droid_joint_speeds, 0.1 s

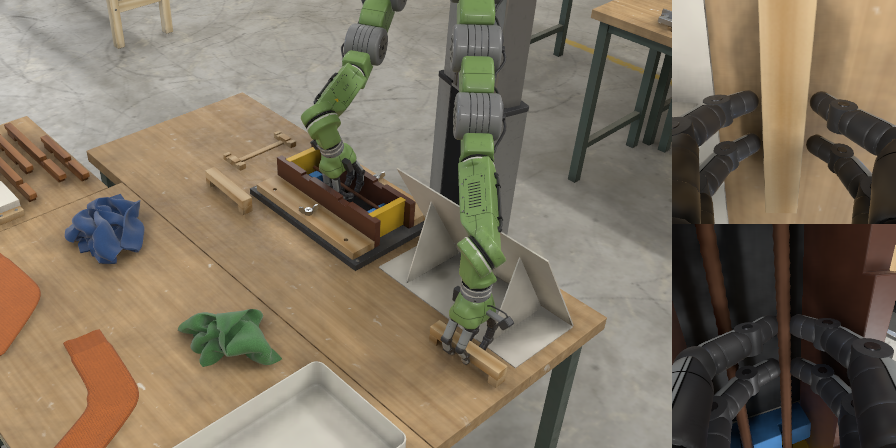R joints -43 2 43 40 143 130 -19, 327 88 55, -35 -9 -93, -90 -25 36, 5, tips 19 -10 147, 18 11 147, -18 11 147, -18 -10 146. L joints 61 49 2 20 156 84 -68, 349 689 39, 0 0 -100, 95 30 0, 36, tips 19 26 146, 18 -26 146, -18 -26 147, -18 26 146. Torso joints 828. Base. Camera 1127 1676 1273, -35 -72 -60, -90 43 1

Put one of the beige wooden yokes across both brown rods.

[0.00, 0.00, 0.00, 0.00, 0.00, 0.00, 0.00, 0.94, 0.000, -0.011, 0.003, 0.000, 0.010, 0.002, 0.000, 0.000, 0.000, 0.000, 0.000, 0.000, 0.00, 0.00, 0.00, 0.00, 0.00, 0.00, 0.00, 0.79, 0.000, 0.000, 0.000, 0.000, 0.000, 0.000, 0.000, 0.010, 0.000, 0.000, 0.000, 0.000, 0.000, 0.000, 0.000, 0.00]
